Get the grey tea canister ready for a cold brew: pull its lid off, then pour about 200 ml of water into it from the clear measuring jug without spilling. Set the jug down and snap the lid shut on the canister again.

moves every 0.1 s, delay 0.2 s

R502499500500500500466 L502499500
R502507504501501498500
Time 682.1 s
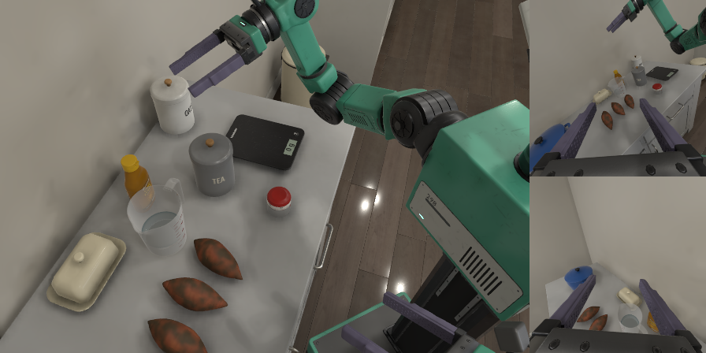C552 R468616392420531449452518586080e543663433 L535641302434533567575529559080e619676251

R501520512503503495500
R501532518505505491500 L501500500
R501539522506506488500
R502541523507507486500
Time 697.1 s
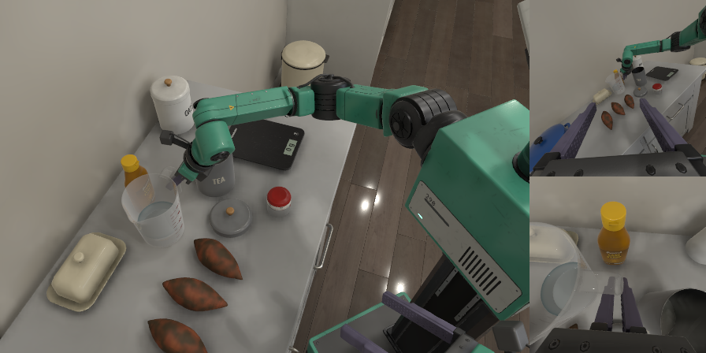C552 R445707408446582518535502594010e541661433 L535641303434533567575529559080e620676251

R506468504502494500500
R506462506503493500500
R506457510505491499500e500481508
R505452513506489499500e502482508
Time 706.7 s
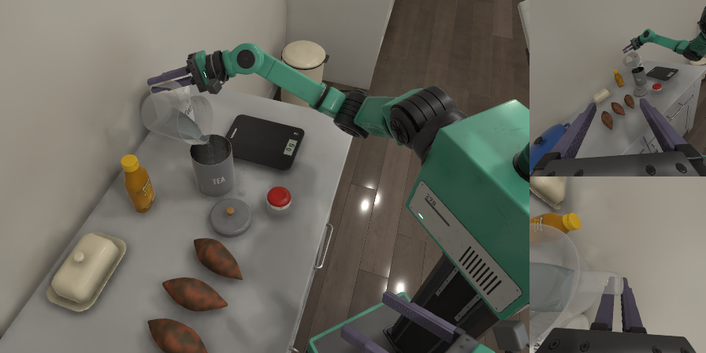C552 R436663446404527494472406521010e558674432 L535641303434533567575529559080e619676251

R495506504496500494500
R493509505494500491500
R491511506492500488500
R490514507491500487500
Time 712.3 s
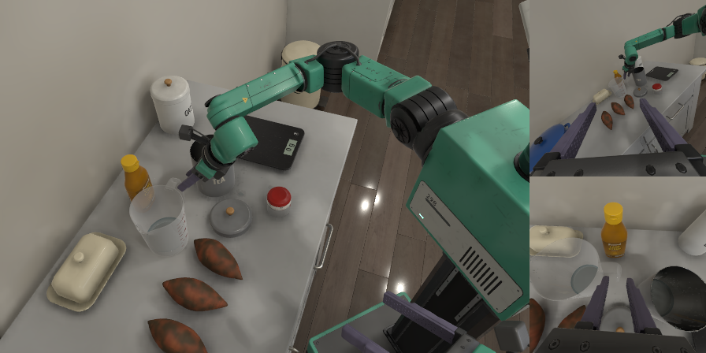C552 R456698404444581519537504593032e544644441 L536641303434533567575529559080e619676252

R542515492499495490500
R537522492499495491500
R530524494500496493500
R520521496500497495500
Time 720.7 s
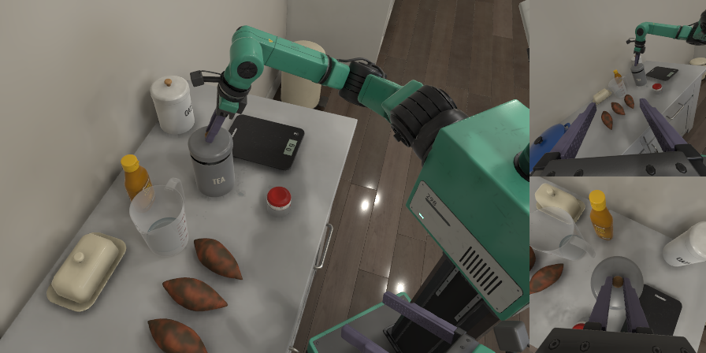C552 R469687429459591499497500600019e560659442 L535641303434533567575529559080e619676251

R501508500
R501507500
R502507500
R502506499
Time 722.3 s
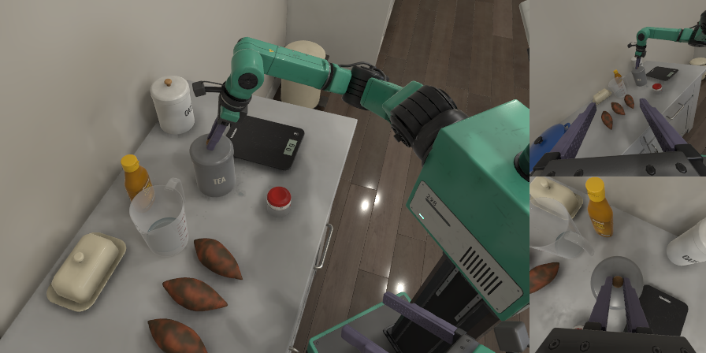C552 R469694428458591499497500600019e562662442 L535641302434533567575529560080e619676251

hold
hold
hold
hold
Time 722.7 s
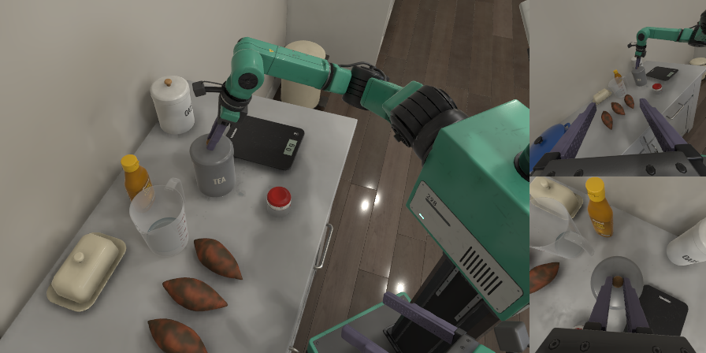C552 R469694428458591499497500600019e562662442 L535641302434533567575529559080e619676251

hold
hold
hold
hold
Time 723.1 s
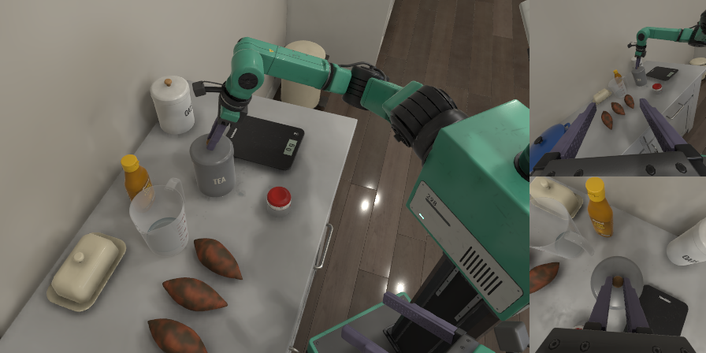C552 R469694428458591499497500600019e562662442 L535641302434533567575529559080e619676251

hold
hold
hold
hold
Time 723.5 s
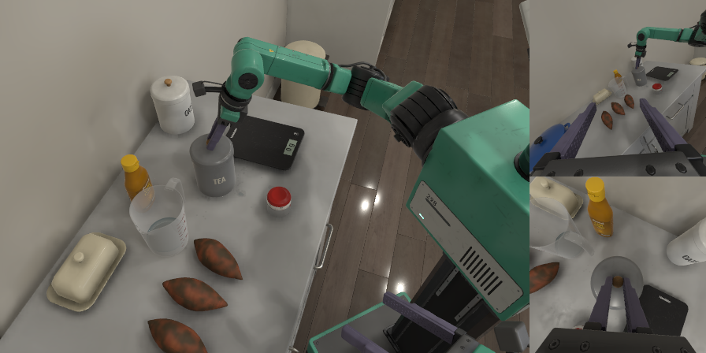C552 R469694428458591499497500600019e562662442 L535641302434533567575529559080e619676251

hold
hold
hold
R501500500500500500540
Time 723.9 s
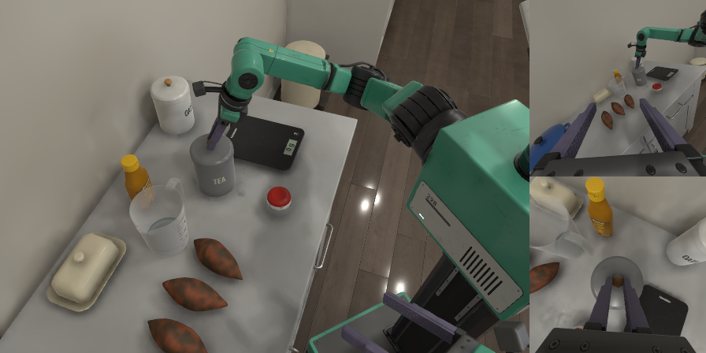C552 R469694428458591499497500600019e562662442 L535641302434533567575529559080e619676251

R501500500500500500540
R501500500500500500540
R501500500500500500540
R501499500500500500528
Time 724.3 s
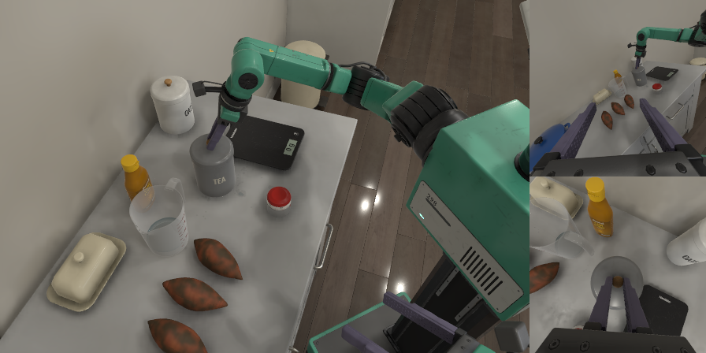C552 R469694428458591499497500600021e562662442 L536641302434533567575529559080e619676251

hold
hold
hold
hold
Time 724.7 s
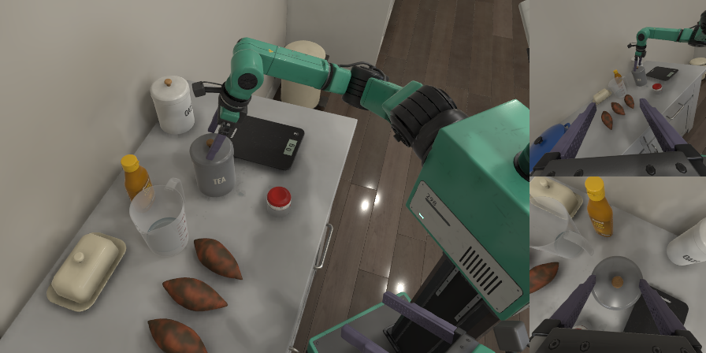C552 R469694429459591499497500600080e562662442 L535641303434533567575529559080e619676251

hold
hold
hold
R502497499
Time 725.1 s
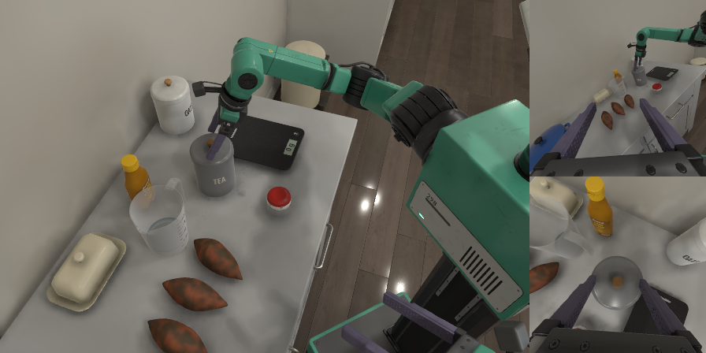C552 R469694429459591499497500600080e561662442 L535641303434533567575529559080e619676251

R502492499
R501486500
R502477500
R505470498
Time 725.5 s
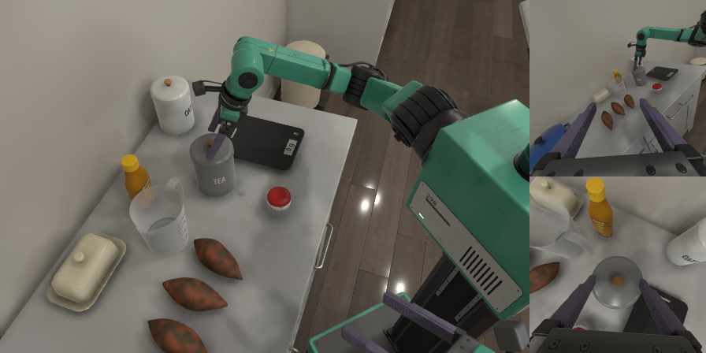C552 R469693428459591499497500600080e561661442 L535641303434533567575529559080e619676251

R511464495
R517460493
R520459492
R521462492
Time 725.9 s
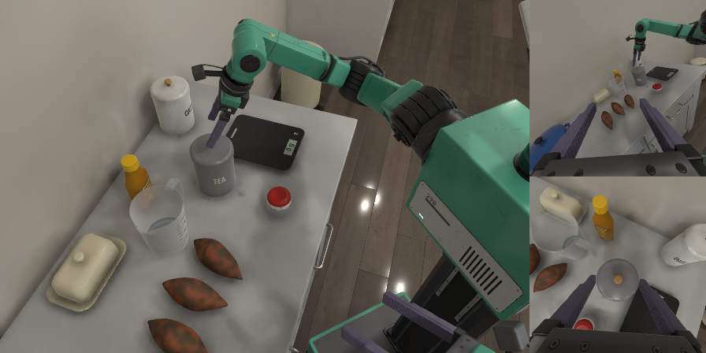C552 R471681428458591499497500600080e559658443 L535641303434533567575529559080e619676251

R518469493e498487505
R513476495e500485506
R508487497
R503496499
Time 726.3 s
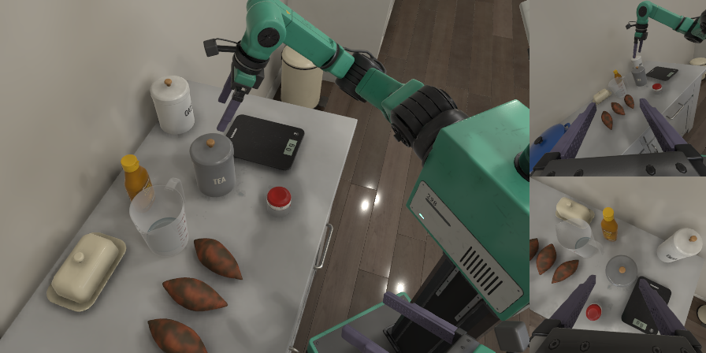C552 R479665424458591499498500600080e558654444 L535641302434533567575529559080e619676251

hold
hold
hold
hold
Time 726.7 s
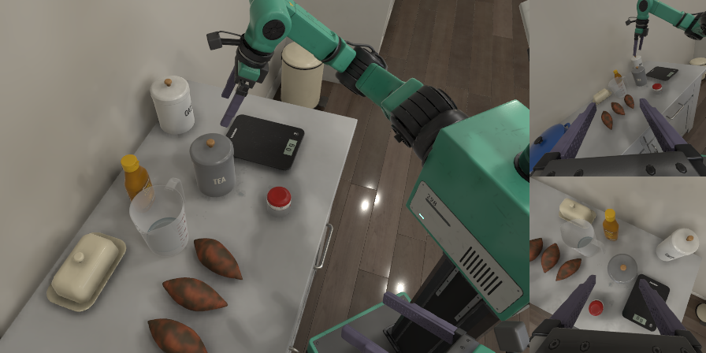C552 R481662424458591499498500600080e558652445 L535641303434533567575529559080e619676251

hold
hold
hold
hold
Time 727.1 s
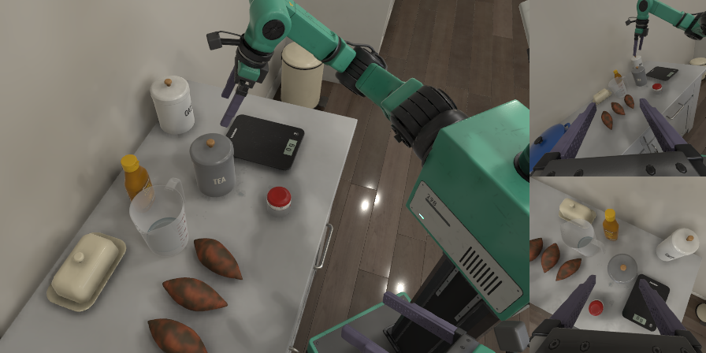C552 R481662424458591499497500600080e558652445 L535641303434533567575529559080e619676251

hold
hold
hold
hold
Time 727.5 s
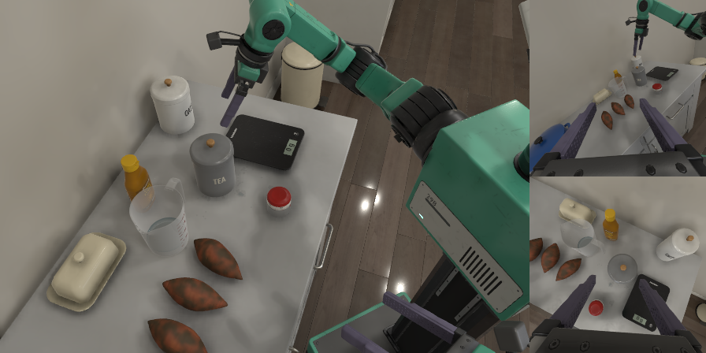C552 R481662424459591499497500600080e558652445 L535641303434533567575529559080e619676251

hold
hold
hold
hold
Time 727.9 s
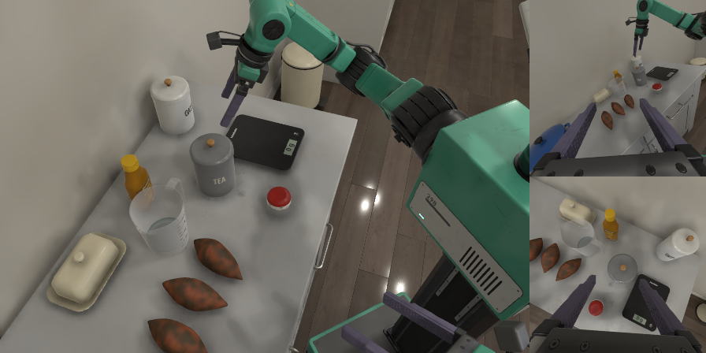C552 R481662424459591499497500600080e558652445 L535641303434533567575529559080e619676251

done
